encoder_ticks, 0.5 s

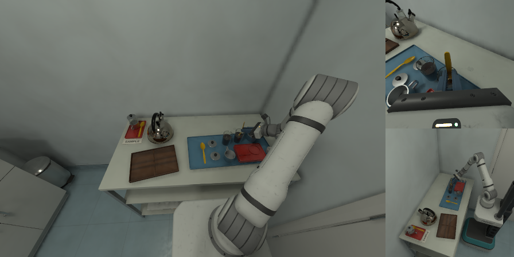R joints 44 40 110 73 60 -146, 557 -219 963, 59 58 -56, 70 -71 0, 10. Torso joints 539. Base. Camera 4 145 1571, 69 -4 -72, -6 -100 0
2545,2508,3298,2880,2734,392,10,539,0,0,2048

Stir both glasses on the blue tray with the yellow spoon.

2540,2498,3321,2892,2728,377,6,539,0,0,2048
